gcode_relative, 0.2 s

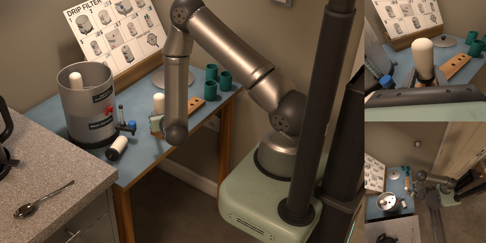R 529 -62 873, 75 -58 -33, -61 -79 1, 41. Base. Camera -284 892 1809, 48 -63 -61, -80 -60 -1

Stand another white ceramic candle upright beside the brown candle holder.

G91 G1 X-3.1 Y-0.2 Z-11.8 A-1.5 B-2.0 C-2.1 S30.8
